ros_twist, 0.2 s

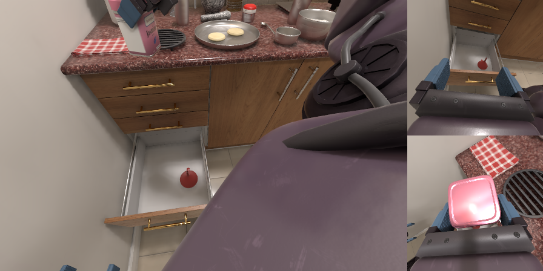R 732 -317 808, 73 29 -62, 36 -93 0, 81. L 494 150 475, 58 -75 -31, -78 -62 4, 94. Camera 333 -58 912, 35 -46 -81, -79 -61 0

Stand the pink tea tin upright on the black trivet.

right_twist: {linear: {x: 0.127, y: -0.176, z: 0.098}, angular: {x: 0.01, y: 0.03, z: -0.32}}
right_gripper: {position: 0.071}
left_twist: {linear: {x: 0.000, y: 0.000, z: 0.000}, angular: {x: 0.00, y: 0.00, z: 0.00}}
left_gripper: {position: 0.094}
